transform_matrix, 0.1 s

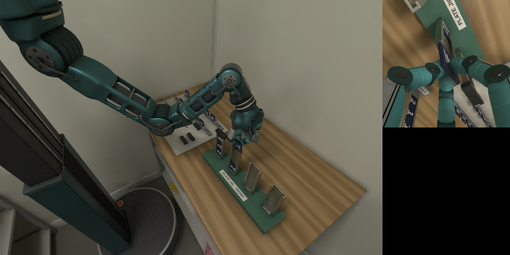R 511 -273 1068, -3 5 -100, -55 83 6, 2, tips 0 -7 152, 11 7 152, -6 4 152. Base. Camera 191 -587 1551, 29 66 -69, 89 -45 -5
matrix: -0.833 -0.552 -0.028 0.511 -0.553 0.832 0.049 -0.273 -0.004 0.057 -0.998 1.068; gripper: 0.002; thumb: 0.000 -0.007 0.152; index: 0.011 0.007 0.152; middle: -0.006 0.004 0.152
base: 0.000 0.000 0.000

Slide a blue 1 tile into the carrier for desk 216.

matrix: -0.833 -0.552 -0.028 0.514 -0.553 0.832 0.049 -0.273 -0.004 0.056 -0.998 1.064; gripper: 0.000; thumb: 0.000 0.003 0.146; index: -0.003 -0.001 0.144; middle: 0.006 -0.004 0.143
